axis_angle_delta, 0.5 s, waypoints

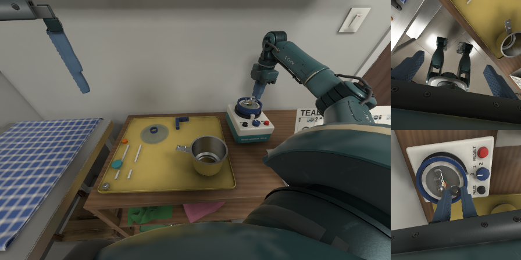R 418 -609 999, 0 1 -100, -92 39 0, 18. L 351 33 1225, 0 0 -100, 0 -100 0, 110. Base. Head -35 42. Camera 98 -48 1311, 61 -43 -67, -57 -82 0

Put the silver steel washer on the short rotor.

right position: 3.0 -0.9 -1.0; rotation: -0.06 0.01 -1.00 6.4; gripper: 0.9
left position: 0.0 0.0 0.0; rotation: 0.30 -0.95 0.03 0.1
base: 0.0 0.0 0.0
